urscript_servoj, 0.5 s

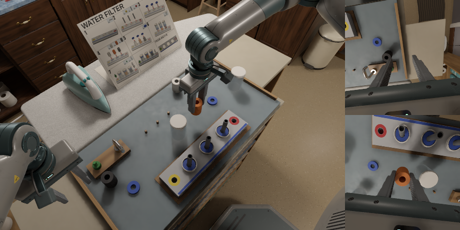R joints 103 24 -108 104 -82 75 -103, 577 -74 121, 1 0 -100, 0 100 0, 39. L joints 110 56 -110 100 -80 85 -138, 600 376 177, 0 0 -100, 0 100 0, 58. Torso joints 744. Base. Camera 304 285 738, 41 -37 -83, -70 -71 -3
servoj([1.8019, 0.4224, -1.8821, 1.8200, -1.4248, 1.3113, -1.7906]) # right
rq_move(177) # right
servoj([1.9225, 0.9725, -1.9179, 1.7494, -1.3915, 1.4849, -2.4055]) # left
rq_move(139) # left
set_torso([0.744])
set_base([0.000, 0.000, 0.0000])

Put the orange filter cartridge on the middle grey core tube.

servoj([1.9106, 0.3280, -1.8058, 2.0272, -1.3348, 1.3265, -1.5042]) # right
rq_move(188) # right
servoj([1.9212, 0.9722, -1.9184, 1.7493, -1.3927, 1.4833, -2.4053]) # left
set_base([0.000, 0.000, -0.0003])
